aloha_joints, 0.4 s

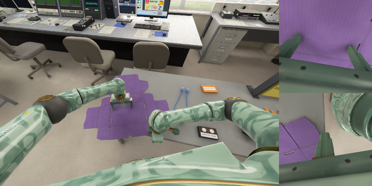R joints 48 38 -92 124 75 -104 43, 258 -129 31, -1 -1 -100, -98 21 1, 0. L joints 69 4 -97 57 101 -86 76, 481 32 16, -9 1 -100, 9 100 0, 109. Torso joints 377. Base. Head -11 53. Camera 125 -15 626, 59 -12 -80, -20 -98 0
[1.203, 0.078, -1.689, 0.989, 1.759, -1.499, 1.322, 0.99, 0.835, 0.666, -1.601, 2.159, 1.307, -1.821, 0.751, 0.00, 0.377, 0.000, 0.000, 0.000, -0.200, 0.920]

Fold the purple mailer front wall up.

[1.191, 0.070, -1.693, 0.967, 1.744, -1.486, 1.313, 1.00, 0.847, 0.410, -1.639, 2.021, 1.343, -1.899, 0.778, 0.00, 0.377, 0.000, 0.000, 0.000, -0.200, 0.920]
